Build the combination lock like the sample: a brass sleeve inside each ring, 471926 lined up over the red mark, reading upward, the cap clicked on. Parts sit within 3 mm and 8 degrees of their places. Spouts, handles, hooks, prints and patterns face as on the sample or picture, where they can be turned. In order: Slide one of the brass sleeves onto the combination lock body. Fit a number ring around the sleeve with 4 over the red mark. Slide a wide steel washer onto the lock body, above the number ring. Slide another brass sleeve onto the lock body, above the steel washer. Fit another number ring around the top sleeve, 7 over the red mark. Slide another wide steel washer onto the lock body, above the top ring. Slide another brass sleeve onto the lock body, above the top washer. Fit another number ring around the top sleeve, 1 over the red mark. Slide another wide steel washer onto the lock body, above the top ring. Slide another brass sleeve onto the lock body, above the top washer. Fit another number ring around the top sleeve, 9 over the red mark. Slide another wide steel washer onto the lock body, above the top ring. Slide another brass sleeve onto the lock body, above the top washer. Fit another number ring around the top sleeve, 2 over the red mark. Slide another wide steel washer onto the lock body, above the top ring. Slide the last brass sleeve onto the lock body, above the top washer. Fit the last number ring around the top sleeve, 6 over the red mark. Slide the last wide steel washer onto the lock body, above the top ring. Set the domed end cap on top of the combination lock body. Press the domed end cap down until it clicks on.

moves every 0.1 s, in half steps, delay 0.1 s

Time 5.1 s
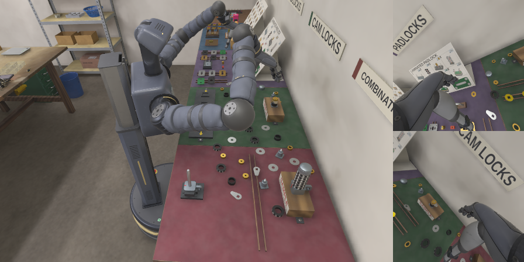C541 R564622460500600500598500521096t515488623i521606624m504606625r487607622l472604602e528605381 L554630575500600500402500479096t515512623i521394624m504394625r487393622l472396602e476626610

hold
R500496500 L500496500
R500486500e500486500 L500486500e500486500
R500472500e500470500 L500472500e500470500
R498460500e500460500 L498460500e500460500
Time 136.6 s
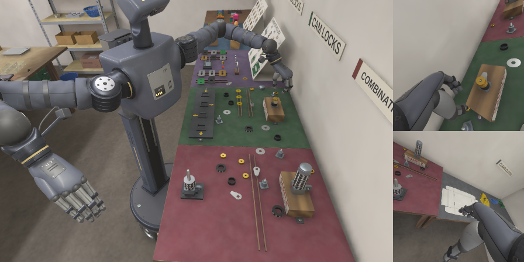C541 R427622327500600500585500447096t515488623i521606624m504606625r487607622l472604602e345585388 L605666509499600500425500566031t515476624i524430625m506430625r490460566l478461560e531608580

L516550516e508502493
L507534508499498498500e506500494
L502520504499498498500e503500496
L501510502e502500499
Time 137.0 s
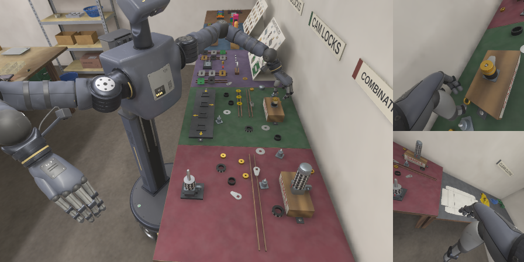C541 R428622327500600500585500447096t515488623i521606624m504606625r487607622l472604602e345585388 L609678513500600500421500562031t515476624i524430625m506430625r490460566l478461560e532608579

Le502502499
L500500500
hold
hold
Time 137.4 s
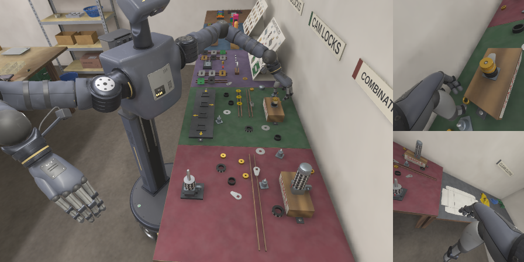C541 R428622327500600500585500447096t515488623i521606624m504606625r487607622l472604602e345585388 L609680513500600500421500561031t515476624i524430625m506430625r490460566l478461560e533609579

L500502500
L500514500
L500524500
L501526502
L499524503
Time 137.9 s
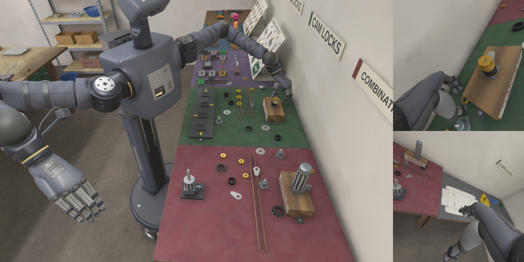C541 R427622327500600500585500447096t515488623i521606624m504606625r487607622l472604602e345585388 L609682513500600500421500561031t515476624i524430625m506430625r490460566l478461560e533609578

L498520501
L499514498
L499508498
hold
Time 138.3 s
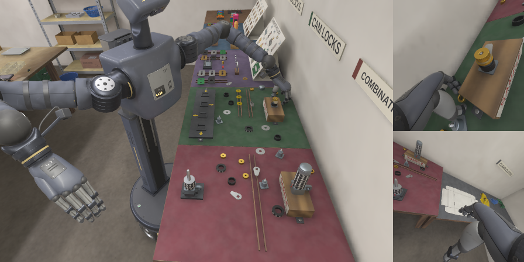C541 R427622327500600500585500447096t515488623i521606624m504606625r487607622l472604602e345585388 L609687514500600500421500561031t515476624i524430625m506430625r490460566l478461560e535609577

hold
Lt500492500i500508500m500508500
Lt501497500i500502500m500501500
Lt501494499i499503499m500503499r500500499l501500499
Lt501490498i499505499m500504499r500500497l501500497
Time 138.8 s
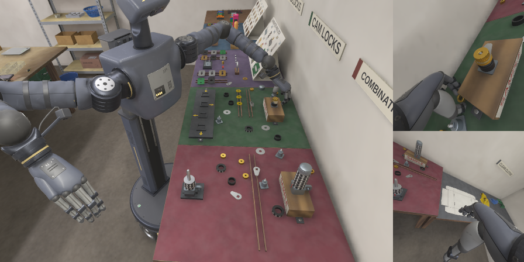C541 R427622327500600500585500447096t515488623i521606624m504606625r487607622l472604602e345585388 L609687513500600500421500561023t515472624i524435625m506435625r490460566l478461560e535609577

Lt501488498i499506499m500506499
Lt501491498m500504499r500500497l500500497
Li500505499m500504499r500500497
Lt501493498i500506499l500500498
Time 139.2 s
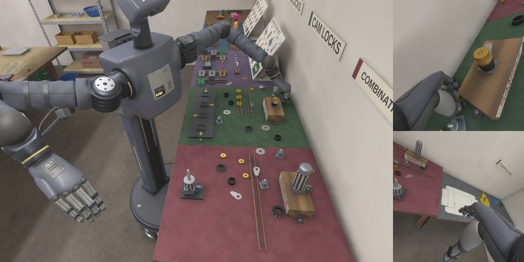C541 R427622327500600500585500447096t515488623i521606624m504606625r487607622l472604602e345585388 L609687513500600500421500561015t515467623i523436625m506437625r490460563l479460556e535609577

Lr500500497l501499498
L503498501t500492498m500504499l501499498
L505494504t500491498r500499497l500499498
L505488504
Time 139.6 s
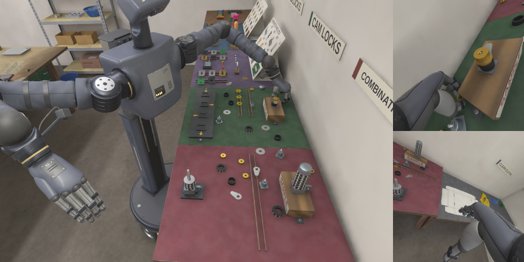C541 R427622327500600500585500447096t515488623i521606624m504606625r487607622l472604602e345585388 L609687514500600500421500561014t516467623i524438625m506438625r490460559l479460554e535609577

L502480504i499505498m500505498l500499498
L499470498r499499499l500499498
L497462495
L491450489
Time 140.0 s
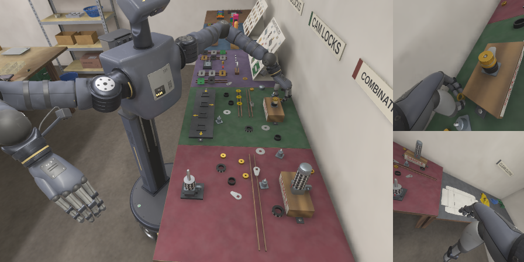C541 R428622327500600500585500447096t515488623i521606624m504606625r487607622l472604602e345585388 L610683514500600500421500561014t515467624i524438625m506438625r490459557l479458551e533608578

L483436482501502502500t501491497r500499499
L476424472501506502500
L469416465500506500500
L459426454500506500500
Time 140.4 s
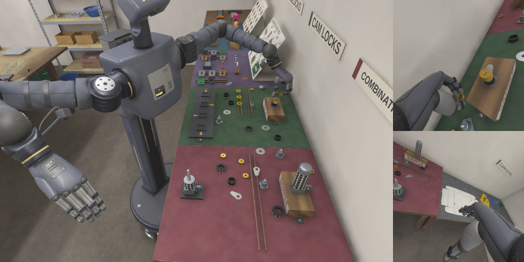C541 R428622327500600500585500447096t515488623i521606624m504606625r487607622l472604602e345585388 L607669510500600500422500563013t516466624i524438625m506438625r490458556l478458551e531608580

L447450440500510500500
L438472429500512500500
L435486424500510500500
L434490422501510502500
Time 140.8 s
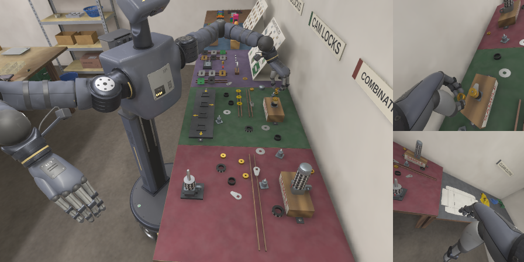C541 R427622327500600500585500447096t515488623i521606624m504606625r487607622l472604602e345585388 L595657497501600500426500568013t516466624i524438625m506438625r490458556l478458551e531608580

L432492423501512502500
L432492423498512501500
L432492423498512501500
L432492423500512500500
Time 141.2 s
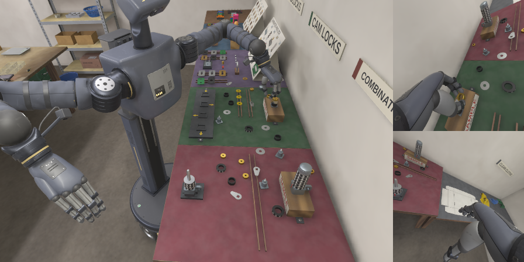C541 R427622327500600500585500447096t515488623i521606624m504606625r487607622l472604602e345585388 L580655480500600500432500574013t516466624i524438625m506438625r490458556l478458551e538607575

Re498500501 L432492423500510500500e552486449
L432492423498510501500e552480442
L432490423498512501500e554482429
L432494423501512502500e557482421
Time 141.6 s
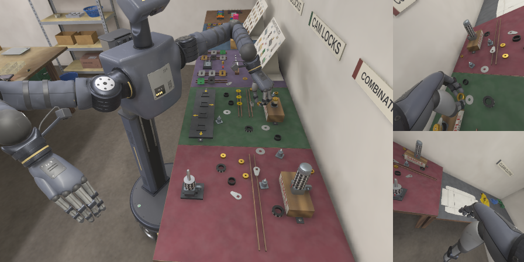C541 R427622327500600500585500447096t515488623i521606624m504606625r487607622l472604602e345585388 L565653463500600500439500579013t516466624i524438625m506438625r490458556l478458551e549604563

L432492423500512500500
L432492423500512500500
L432490423498510501500
L432490423498510501500e535482389
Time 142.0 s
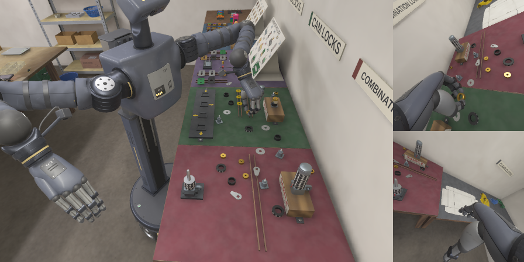C541 R428622327500600500585500447096t515488623i521606624m504606625r487607622l472604602e345585388 L550651446500600500446500584013t516466624i524438625m506438625r490458556l478458551e562601544

L432492423500512500500e527480383
L433492425500512500500e516478384
L433492425498510501500
L432492423498510501500
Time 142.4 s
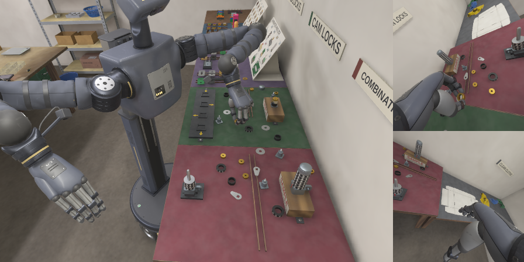C541 R428622327500600500585500447096t515488623i521606624m504606625r487607622l472604602e345585388 L535649428500600500454500589013t516466624i524438625m506438625r490458556l478458551e568596518

L432490423500512500500
L432490423500512500500e484486392
L432492423498512501500e472484395
L433492425498510501500
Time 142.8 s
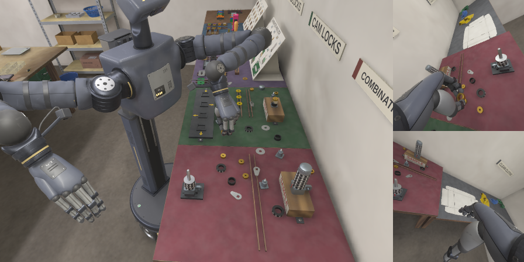C541 R428622327500600500585500447096t515488623i521606624m504606625r487607622l472604602e345585388 L520647411500600500461499592013t516466624i524438625m506438625r490458556l478458551e566593493

L433492425500510500500
L432490423500512500500
L432490423497512499500
L435492428497510499500e452494426
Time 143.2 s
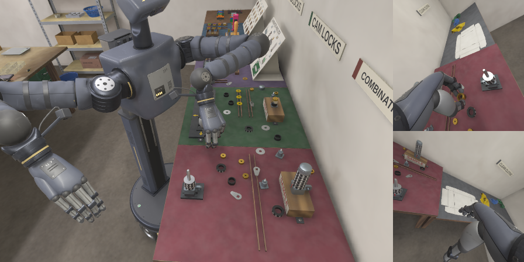C541 R427622327500600500585500447096t515488623i521606624m504606625r487607622l472604602e345585388 L505646394500600501469499595013t516466624i524438625m506438625r490458556l478458551e558592471

L441492434498510501500e450492434
L452492446498508501500
L464496460498506501500
L477498474500506500500
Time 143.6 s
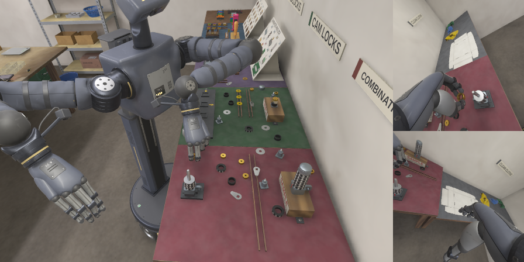C541 R427622327500600500585500447096t515488623i521606624m504606625r487607622l472604602e345585388 L491644379500600500476500597013t516466624i524438625m506438625r490458556l478458551e547591457

L487498484
L496498493
L499498498
hold
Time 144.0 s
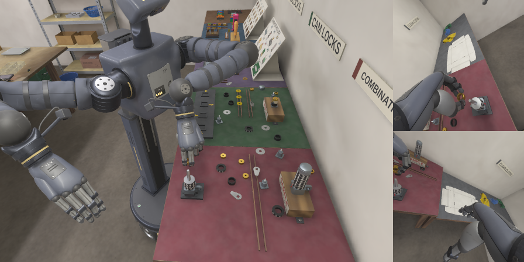C541 R427622327500600500585500447096t515488623i521606624m504606625r487607622l472604602e345585388 L488644375500600501479499598013t516466624i524438625m506438625r490458556l478458551e544591453

hold
hold
L499516503
L498530505
L497538504
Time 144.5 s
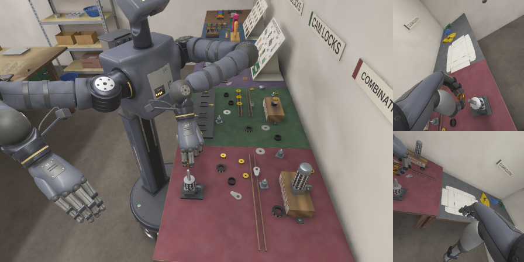C541 R427622327500600500585500447096t515488623i521606624m504606625r487607622l472604602e345585388 L488646375500600500479500598013t516466624i524438625m506438625r490458556l478458551e544592453

L499540503e503532496
L499532503e503538496
L500522500e504532500
L502514499e502520499
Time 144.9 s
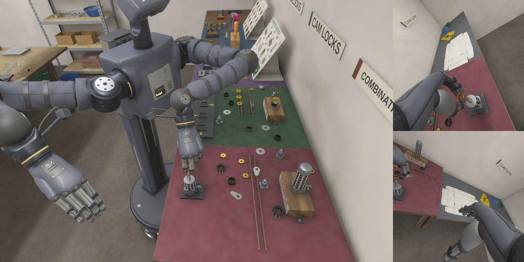C541 R427622327500600500585500447096t515488623i521606624m504606625r487607622l472604602e345585388 L487653375500600500479500598013t516466624i524438625m506438625r490458556l478458551e545599452

L500512500e499510498
L500512500e499514498
L500516500e503526501
Re500496500 L500528500e502542499
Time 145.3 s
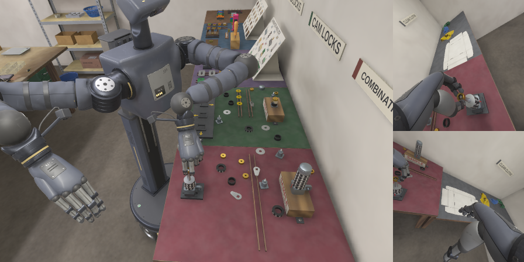C541 R427622327500600500585500447096t515488623i521606624m504606625r487607622l472604602e345586388 L487657375500600500479500598013t516466624i524438625m506438625r490458556l478458551e545603452

L501540502e500544500
L501542502e498548501
L500536500e496552502
L500522500e496536502
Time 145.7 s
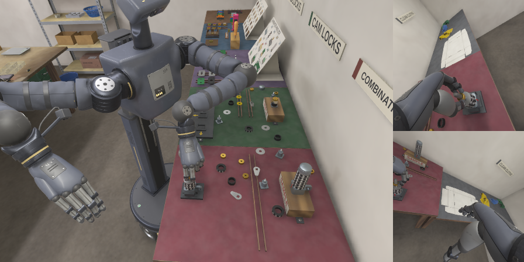C541 R427622327500600500585500447096t515488623i521606624m504606625r487607622l472604602e345585388 L488665375500600500479500598013t516466624i524438625m506438625r490458556l478458551e545612452

L501512502e498514501
hold
hold
hold
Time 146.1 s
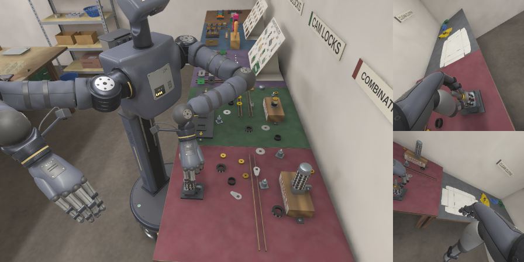C541 R427622327500600500585500447096t515488623i521606624m504606625r487607622l472604602e345585388 L488667375500600500479500598013t516466624i524438625m506438625r490458556l478458551e545617453

L500498500t501496499i499503500m500503499
L500496500t500499500i500500501m500501500
L500494500t500501500i500499500m500498500
L498488501t499503500i500497499m500497500
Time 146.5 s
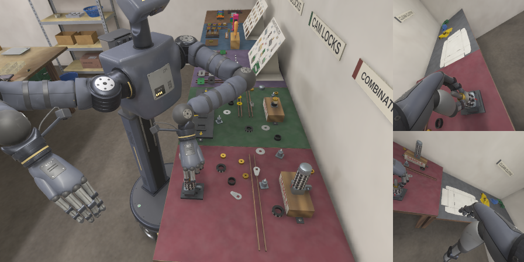C541 R427622327500600500585500447096t515488623i521606624m504606625r487607622l472604602e345585388 L488667375500600500479500598015t516467624i524437626m506438625r490458556l478458551e545617452

L498474501t500504500i500496499m500496500
L501460502t500509500i500492500m500492500r500501502l500501501
L501442502t499515500i500487500m500487500r500503503l501503503
L506430506m500489500r500501506l501502505
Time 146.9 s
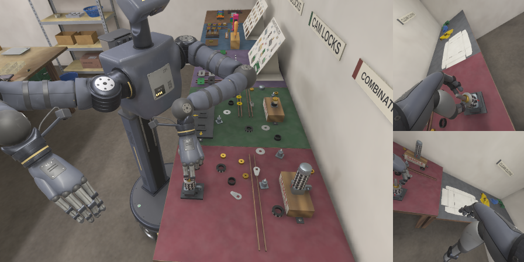C541 R427622327500600500585500447096t515488623i521606624m504606625r487607622l472604602e345585388 L488660375500600500479500598028t516474624i524430625m506431625r490459557l478459551e545614452

L525444529500504500500i499493500m500493500r500501504
L547468556500510500500r500500503l500500502e553480560
L560494572500512500500r500500502l500500503
L565514576500514500500r500500502
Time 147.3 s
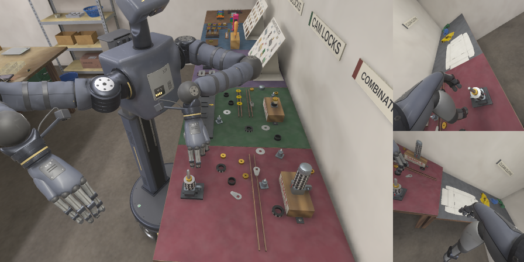C541 R427623327500600500585500447096t515488623i521606624m504606625r487607622l472604602e345585388 L495650384500600500484500599048t515484624i523421625m506421625r490460562l479461556e551608459

L563524577500514500500r500500502l500500503
L562526575500514500500r500500502
L562528575503514501500r500500502e538516607
L562528575503512501500e531508611
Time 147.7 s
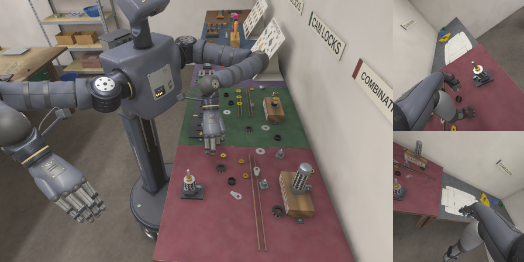C541 R427622327500600500585500447096t515488623i521606624m504606625r487607622l472604602e345585388 L509655401500600499494501600048t515485624i523421625m506421625r490460565l478461559e563612480

L562528575500512500500
L562526575500514500500
L562526575502514499500
L562528575502514499500
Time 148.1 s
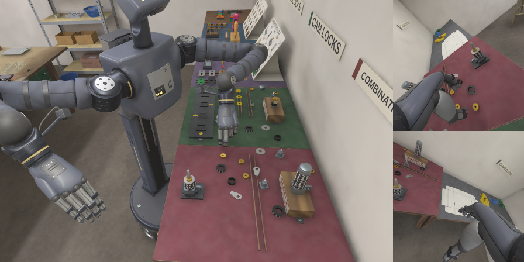C541 R428622327500600500585500447096t515488623i521606624m504606625r487607622l472604602e345585388 L523661418500600500505500600048t515485624i523421625m506421625r490460566l478461559e568615506

L562526575501514502500
L562526575501512502500
L562526575500512500500
L562528575500514500500
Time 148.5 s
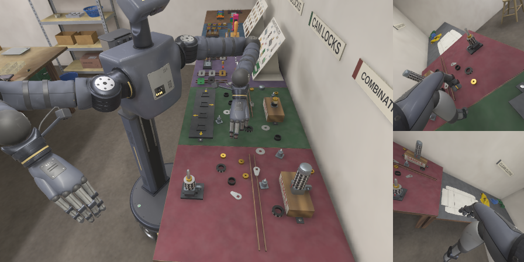C541 R428622327500600500585500447096t515488623i521606624m504606625r487607622l472604602e345585388 L537667435500600500514500599048t515485624i523421625m506421625r490460566l478461559e566615532

L564528574500514500500
L563526573502514499500
L558524568502514499500
L550524562500512500500
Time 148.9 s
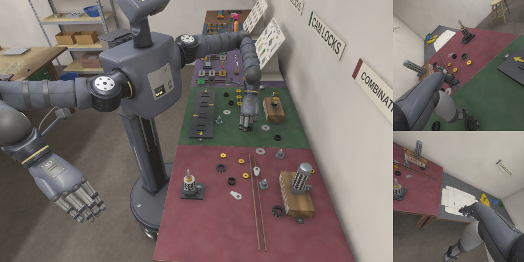C541 R427622327500600500585500447096t515488623i521606624m504606625r487607622l472604602e345585388 L550673451500600500524500597048t515485624i523421625m506421625r490460566l478461559e558614551

L538524545500508500500
L525524529502506499500
L513520516
L506512506
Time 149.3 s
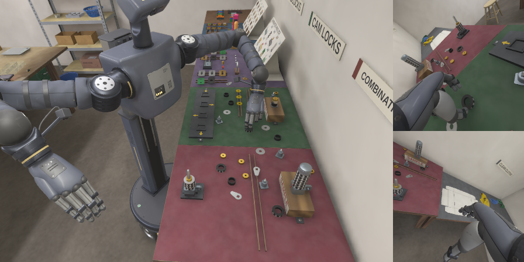C541 R428622327500600500585500447096t515488623i521606624m504606625r487607622l472604602e345585388 L558678460500600500530500595048t515485624i523421625m506421625r490460566l478461559e553614558

hold
L500500500
hold
hold
L499514498e504496495
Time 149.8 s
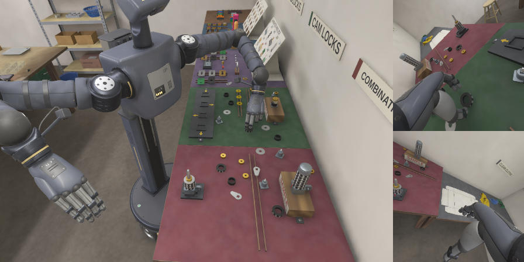C541 R427622327500600500585500447096t515488623i521606624m504606625r487607622l472604602e345585388 L558679461500600500530500595048t515485624i523421625m506421625r490460566l478461559e553614558

L499528498
L500528500
L501526502
L501520502
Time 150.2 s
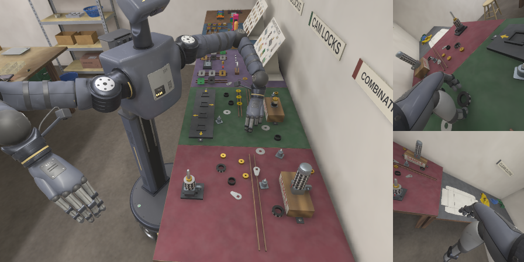C541 R428622327500600500585500447096t515488623i521606624m504606625r487607622l472604602e345585388 L558684460500600500530500595048t515485624i523421625m506421625r490460566l478461559e554615557

L500514500
hold
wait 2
Lt500492500i500508500m500508500
Lt500498500i500500501m500501500
